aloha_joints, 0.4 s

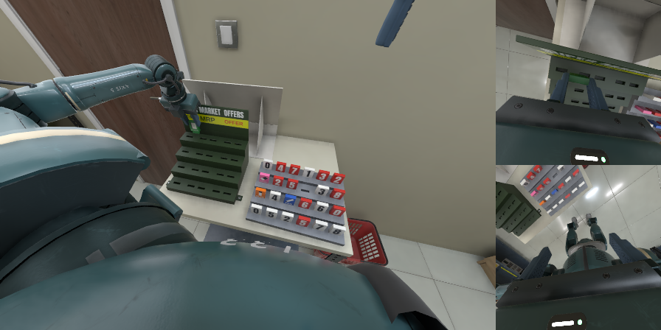R joints 154 13 -101 86 -29 100 -108, 288 -3 539, 0 0 -100, 0 -100 0, 110. L joints 91 96 -90 104 -100 74 33, 403 541 212, 31 12 -94, 39 -92 1, 35. Torso joints 491. Base. Head 37 47. Camera 93 48 559, 55 41 -73, 60 -80 0
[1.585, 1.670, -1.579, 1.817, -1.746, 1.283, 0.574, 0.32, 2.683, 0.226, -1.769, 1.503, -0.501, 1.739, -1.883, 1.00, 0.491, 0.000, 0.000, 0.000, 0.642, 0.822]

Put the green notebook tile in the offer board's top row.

[1.680, 1.698, -1.687, 1.705, -1.722, 1.251, 0.433, 0.00, 2.681, 0.227, -1.766, 1.504, -0.504, 1.740, -1.881, 1.00, 0.491, 0.000, 0.000, 0.000, 0.639, 0.820]
